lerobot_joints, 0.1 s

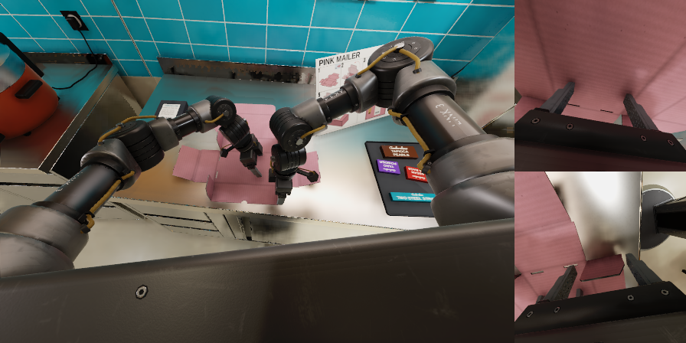R joints 87 14 -116 117 -67 -15 110, 388 -118 45, 0 0 -100, -99 15 0, 90. L joints 65 3 -81 66 -69 -11 46, 518 -59 18, -6 -37 -93, 99 -16 0, 90. Torso joints 837. Base. Camera 115 -7 655, 50 -5 -86, -11 -99 0
{"right_j1.pos": 86.6, "right_j2.pos": 14.0, "right_j3.pos": -116.5, "right_j4.pos": 117.2, "right_j5.pos": -66.8, "right_j6.pos": -15.2, "right_j7.pos": 109.8, "right_grip.pos": 82, "left_j1.pos": 64.9, "left_j2.pos": 2.6, "left_j3.pos": -81.0, "left_j4.pos": 66.1, "left_j5.pos": -68.6, "left_j6.pos": -11.1, "left_j7.pos": 45.8, "left_grip.pos": 82, "t1.pos": 837.3, "forward.pos": 0.0, "left.pos": 0.0, "turn_left.pos": 0.0}

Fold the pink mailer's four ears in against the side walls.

{"right_j1.pos": 86.7, "right_j2.pos": 14.4, "right_j3.pos": -116.4, "right_j4.pos": 116.5, "right_j5.pos": -66.5, "right_j6.pos": -14.7, "right_j7.pos": 108.6, "right_grip.pos": 82, "left_j1.pos": 64.0, "left_j2.pos": 1.7, "left_j3.pos": -81.9, "left_j4.pos": 63.6, "left_j5.pos": -67.2, "left_j6.pos": -11.0, "left_j7.pos": 44.1, "left_grip.pos": 82, "t1.pos": 836.6, "forward.pos": 0.0, "left.pos": 0.0, "turn_left.pos": 0.0}
